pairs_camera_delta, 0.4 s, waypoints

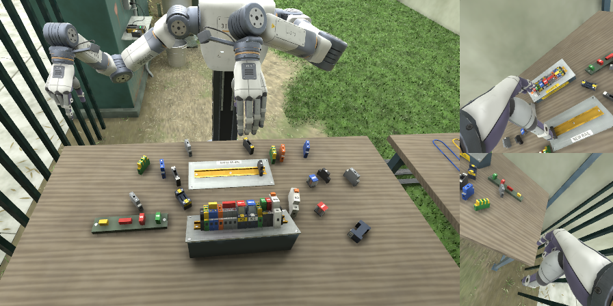R -519 -156 856, -5 68 73, -1 73 -69, 55, tips 15 -1 125, 15 94 126, 6 44 74, -10 41 66, -21 39 60. L 26 -96 663, -5 69 73, -11 -73 68, 96, tips 15 12 123, 21 -106 124, 4 -102 125, -12 -105 122, -28 -104 102. Base. Camera 693, 5 -69 -72

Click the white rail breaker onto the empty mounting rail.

R: position x=+0 y=+0 z=+0 grip=+1 thumb thumb_x=+0 thumb_y=-1 thumb_z=+0 index index_x=+0 index_y=+0 index_z=+0 middle middle_x=+0 middle_y=+0 middle_z=+0 ring ring_x=+0 ring_y=+0 ring_z=+0 little little_x=+0 little_y=+0 little_z=+0 | L: position x=+0 y=+0 z=+0 grip=-24 index index_x=-5 index_y=+0 index_z=+0 middle middle_x=+2 middle_y=+58 middle_z=-50 ring ring_x=+2 ring_y=+65 ring_z=-55 little little_x=+7 little_y=+66 little_z=-38 | base forward=+0 left=+0 turn_left=+0.0
